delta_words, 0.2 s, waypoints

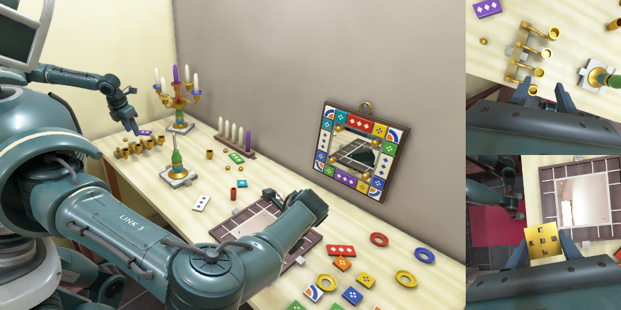R 87 588 502, -31 91 28, 66 0 75, 58. L -392 554 1064, 18 96 20, 77 -1 -64, 49. Base. Camera 707, 1 53 85, 100 -1 0

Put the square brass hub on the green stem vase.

R left 29 up 33 away 45 cw 1 close 6 L right 0
